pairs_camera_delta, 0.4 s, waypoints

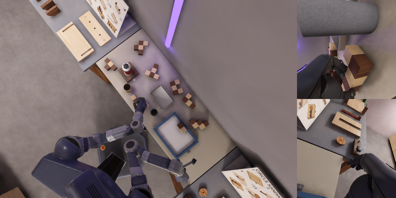R 216 443 1258, 6 -6 100, 43 90 3, 96, tips 15 -12 123, 21 106 124, 4 106 125, -13 107 122, -28 104 102. L -82 21 1422, -50 -44 74, -77 63 -15, 28, tips 16 -25 124, 23 -69 125, 6 -68 125, -9 -40 61, -20 -40 55. Base. Camera 1457, 0 -9 -100

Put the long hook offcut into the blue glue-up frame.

R: position x=+0 y=+0 z=+0 | L: position x=+0 y=-2 z=-27 rotation rx=+0.0 ry=-0.1 rz=+0.0 grip=-15 thumb thumb_x=+2 thumb_y=-24 thumb_z=-7 index index_x=-1 index_y=+12 index_z=-3 middle middle_x=+0 middle_y=+11 middle_z=-4 ring ring_x=+0 ring_y=+0 ring_z=-3 little little_x=+0 little_y=-1 little_z=-3 | base forward=+0 left=+0 turn_left=+0.0
